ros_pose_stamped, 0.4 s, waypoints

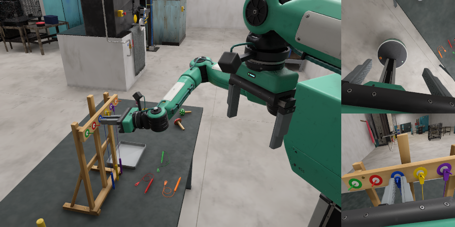R 604 -577 417, 78 -61 -14, -62 -79 -1, 12. L 424 -36 653, 0 0 -100, 0 -100 0, 110. Camera 752 264 914, -39 -78 -50, -89 45 1
right_pose: {position: {x: 0.6040, y: -0.5773, z: 0.4165}, orientation: {x: 0.712, y: -0.248, z: 0.622, w: 0.211}}
right_gripper: {position: 0.0122}
left_pose: {position: {x: 0.4239, y: -0.0355, z: 0.6530}, orientation: {x: -1.000, y: -0.001, z: 0.001, w: 0.001}}
left_gripper: {position: 0.1100}

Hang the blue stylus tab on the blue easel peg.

right_pose: {position: {x: 0.6040, y: -0.5767, z: 0.4170}, orientation: {x: 0.712, y: -0.248, z: 0.622, w: 0.211}}
right_gripper: {position: 0.0326}
left_pose: {position: {x: 0.4240, y: -0.0356, z: 0.6530}, orientation: {x: -1.000, y: -0.001, z: 0.001, w: 0.000}}
